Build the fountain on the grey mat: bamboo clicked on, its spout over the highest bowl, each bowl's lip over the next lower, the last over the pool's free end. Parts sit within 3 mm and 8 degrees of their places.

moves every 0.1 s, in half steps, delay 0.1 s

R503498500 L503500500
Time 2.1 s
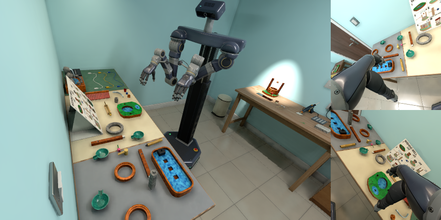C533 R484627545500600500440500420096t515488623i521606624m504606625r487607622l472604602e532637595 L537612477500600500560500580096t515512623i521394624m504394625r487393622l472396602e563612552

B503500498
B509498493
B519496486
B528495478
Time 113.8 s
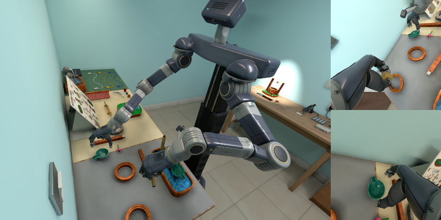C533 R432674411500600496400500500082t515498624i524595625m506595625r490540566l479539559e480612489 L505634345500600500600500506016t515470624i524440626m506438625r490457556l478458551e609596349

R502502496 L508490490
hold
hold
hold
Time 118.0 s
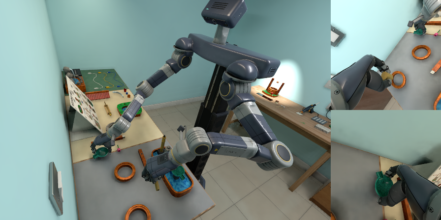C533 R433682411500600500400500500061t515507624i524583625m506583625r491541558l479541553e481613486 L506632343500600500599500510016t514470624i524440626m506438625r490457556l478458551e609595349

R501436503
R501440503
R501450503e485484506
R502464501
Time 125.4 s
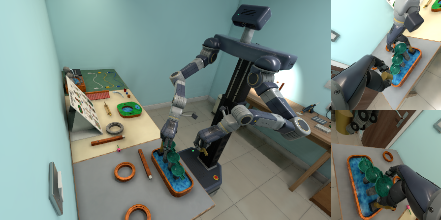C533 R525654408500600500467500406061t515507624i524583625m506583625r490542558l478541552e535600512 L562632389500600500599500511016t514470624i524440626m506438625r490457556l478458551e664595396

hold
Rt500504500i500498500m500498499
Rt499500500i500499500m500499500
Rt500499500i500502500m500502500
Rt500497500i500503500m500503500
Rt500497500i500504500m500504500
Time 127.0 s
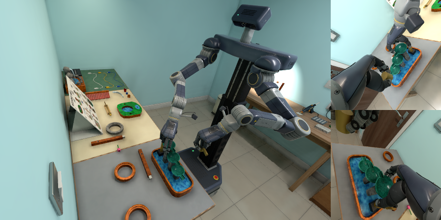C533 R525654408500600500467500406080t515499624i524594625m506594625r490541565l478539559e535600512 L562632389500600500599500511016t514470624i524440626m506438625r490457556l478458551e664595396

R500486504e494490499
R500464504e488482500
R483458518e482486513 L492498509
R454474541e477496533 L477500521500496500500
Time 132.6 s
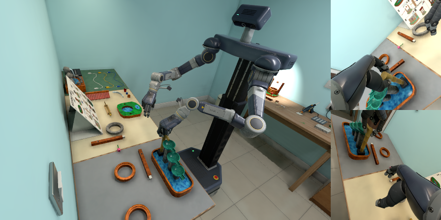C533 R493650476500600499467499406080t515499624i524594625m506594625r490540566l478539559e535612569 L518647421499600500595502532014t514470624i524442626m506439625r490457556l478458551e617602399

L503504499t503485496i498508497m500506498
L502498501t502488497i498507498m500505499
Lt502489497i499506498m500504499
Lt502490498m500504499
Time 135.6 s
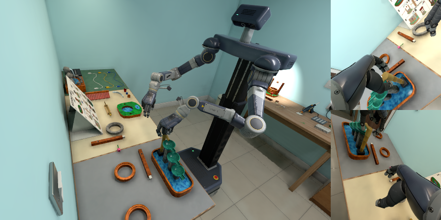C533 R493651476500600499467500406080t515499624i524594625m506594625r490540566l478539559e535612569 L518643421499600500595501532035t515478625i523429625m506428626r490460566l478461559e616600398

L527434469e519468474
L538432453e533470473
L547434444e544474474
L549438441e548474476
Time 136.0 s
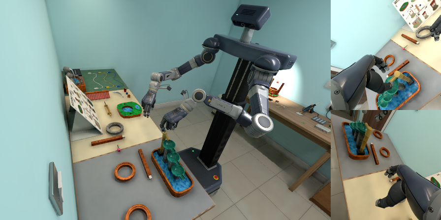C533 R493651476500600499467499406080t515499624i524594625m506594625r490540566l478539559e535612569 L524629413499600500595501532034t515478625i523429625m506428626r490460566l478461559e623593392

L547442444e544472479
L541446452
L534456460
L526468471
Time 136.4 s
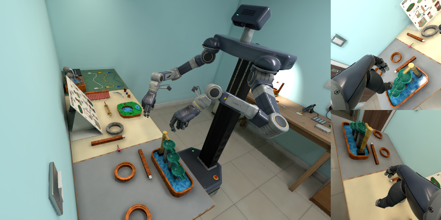C533 R493650476500600499467499406080t515499624i524594625m506594625r490540566l478539559e535612569 L534617402499600500595501532035t515478625i523429625m506428626r490460566l478461559e632589388

L518478480
L509488491
hold
hold
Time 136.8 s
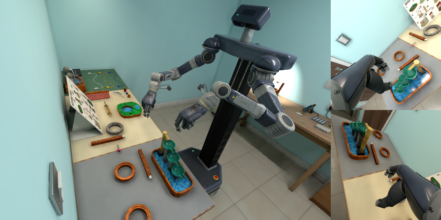C533 R493650476500600500467500406080t515499624i524594625m506594625r490540566l478539559e535612569 L537613398499600500595501532035t515478625i523429625m506428626r490460566l478461559e635588388

hold
hold
hold
hold
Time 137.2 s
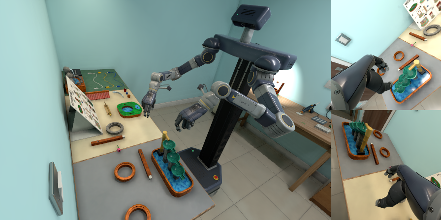C533 R493651476500600500467500406080t515499624i524594625m506594625r490540566l478539559e535612569 L537613398499600500595501532035t515478625i523429625m506428626r490460566l478461559e634588388

hold
hold
hold
hold
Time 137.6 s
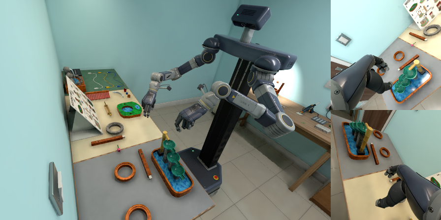C533 R493651476500600499467500406080t515499624i524594625m506594625r490540566l478539559e535612569 L537613398499600500595501532035t515478625i523429625m506428626r490460566l478461559e634587388

done
